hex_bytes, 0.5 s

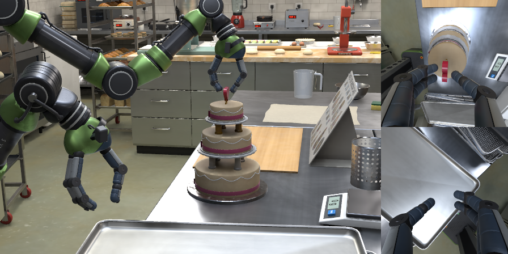R -175 402 1009, 21 94 -27, -79 0 -61, 36, tips 0 -27 145, 12 26 147, -12 26 146. L 98 331 1696, -12 99 -8, 95 9 -29, 26, tips 0 22 146, 12 -21 146, -12 -21 147. Base. Camera 656, -1 26 97, 100 2 0

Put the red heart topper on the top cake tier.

802805802800800800B5D8008008008008008008008008003937C7673753B9180DCC7800800800800800800800800800800800800
